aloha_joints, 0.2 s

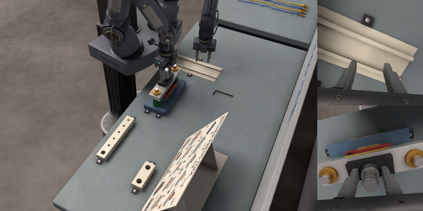R joints -23 24 -11 134 -32 30 38, 308 -156 150, 0 0 -100, -4 100 0, 41. L joints -13 44 -1 127 -54 24 3, 339 122 72, -1 0 -100, 89 46 -1, 48. Torso joints 584. Base. Camera 975 -1068 1165, -42 53 -74, 79 61 0
[-0.226, 0.767, -0.012, 2.209, -0.946, 0.412, 0.047, 0.44, -0.395, 0.420, -0.196, 2.347, -0.551, 0.521, 0.668, 0.38, 0.584, 0.000, 0.000, 0.000]

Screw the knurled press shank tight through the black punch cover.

[-0.227, 0.767, -0.012, 2.209, -0.946, 0.412, 0.047, 0.44, -0.292, 0.417, -0.080, 2.347, -0.630, 0.544, 0.272, 0.38, 0.584, 0.000, 0.000, 0.000]
